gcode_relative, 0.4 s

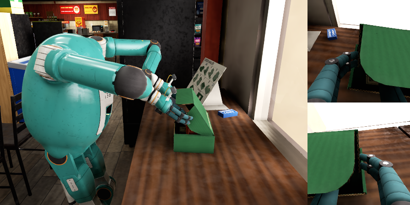R 491 -107 149, 85 -3 -53, -5 -100 -2, 0, tips 0 -6 145, 12 8 146, -12 8 146. L 493 119 149, 85 3 -53, 5 -100 3, 0, tips 0 7 145, 12 -7 146, -12 -7 146. Base. Camera 428 -1026 527, -8 94 -32, 100 8 -1

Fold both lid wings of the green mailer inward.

T1 G91 G1 X2.3 Y5.9 Z3.7 A0.8 B2.1 C-0.9 S0.0
T1 M100 (index) 0.0 -1.1 -0.8
T2 G91 G1 X2.5 Y-0.8 Z3.8 A-0.8 B2.1 C0.9 S0.0
